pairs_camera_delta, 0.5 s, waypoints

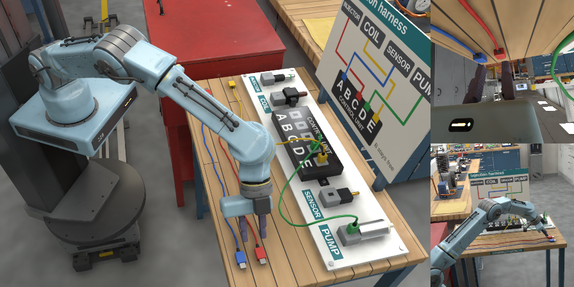R 96 190 777, 11 97 22, 98 -14 14, 29. Base. Camera 744, 1 -68 -73

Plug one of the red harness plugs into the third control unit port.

position x=+11 y=+29 z=+5 rotation rx=+0.1 ry=-0.7 rz=-1.2 | base forward=+0 left=+0 turn_left=+0.0
